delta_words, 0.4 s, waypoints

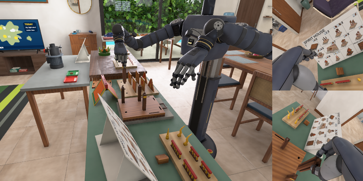R -73 299 952, 0 100 0, 24 0 -97, 6, tips 16 31 124, 17 60 125, 6 45 63, -10 43 56, -22 42 51. L 195 250 595, 0 100 0, 85 0 52, 96, tips 15 12 123, 21 -106 124, 4 -106 125, -13 -107 122, -28 -104 102. Base. Camera 632, 0 44 90, 100 -1 0

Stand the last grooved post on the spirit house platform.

R right 12 down 38 near 88 cw 1 close 6t502516495i502485495m500500500r500499500l500500500 L right 0 tipaway 0 B500500500
